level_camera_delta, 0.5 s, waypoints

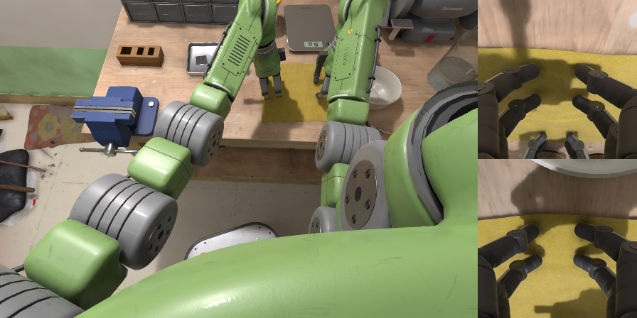R 258 606 488, 0 100 0, 0 0 -100, 35, tips 18 -25 147, 18 26 146, -18 26 146, -18 -26 146. L 102 601 486, 26 97 0, 0 0 100, 35, tips 18 25 147, 18 -26 147, -18 -26 147, -18 25 147. Camera 627, 0 92 38, 100 0 0

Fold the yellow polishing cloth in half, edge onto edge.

R499499498500500500501t500500500i500500500m500500500r500500500 L499500499500500500501t500500500i500500500m500500500r500500500
